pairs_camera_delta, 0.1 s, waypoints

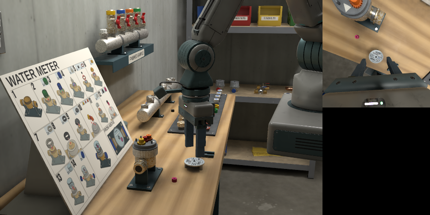R 82 97 946, 1 96 27, -29 -26 92, 61. Camera 401, -1 -96 -27

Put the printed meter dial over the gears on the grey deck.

position x=-1 y=+3 z=+1 rotation rx=+0.0 ry=-0.1 rz=-0.1
